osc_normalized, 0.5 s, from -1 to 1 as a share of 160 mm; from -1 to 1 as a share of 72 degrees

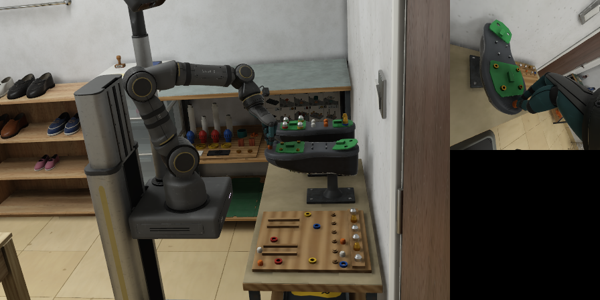R 337 33 192, 0 0 -100, 64 -77 0, 0, tips 12 35 104, 14 43 105, 6 37 58. Base. Camera 515 -1448 790, -20 90 -38, 98 17 -11

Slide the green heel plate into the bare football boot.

[0.000, 0.002, 0.037, 0.000, 0.000, 0.000, 1.00, 0.009, 0.037, -0.015, 0.013, -0.034, -0.016, 0.000, 0.000, -0.012, 0.000, 0.000, 0.000]
